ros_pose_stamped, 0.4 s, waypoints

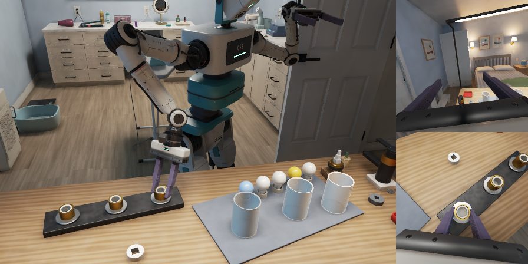R 207 -570 49, 6 -40 -91, -99 -14 0, 44. L 424 203 536, 84 -53 -7, -53 -84 3, 128. Base. Camera 800 -1173 735, -52 71 -48, 80 60 2
right_pose: {position: {x: 0.2073, y: -0.5701, z: 0.0493}, orientation: {x: 0.738, y: -0.642, z: 0.157, w: 0.136}}
right_gripper: {position: 0.0436}
left_pose: {position: {x: 0.4239, y: 0.2032, z: 0.5357}, orientation: {x: 0.705, y: -0.194, z: 0.652, w: 0.200}}
left_gripper: {position: 0.1280}
base: {forward: 0.0000, left: 0.0000, turn_left: 0.000}

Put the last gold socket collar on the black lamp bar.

right_pose: {position: {x: 0.2067, y: -0.5694, z: 0.0483}, orientation: {x: 0.739, y: -0.642, z: 0.153, w: 0.135}}
right_gripper: {position: 0.0636}
left_pose: {position: {x: 0.4240, y: 0.2029, z: 0.5356}, orientation: {x: 0.705, y: -0.194, z: 0.652, w: 0.200}}
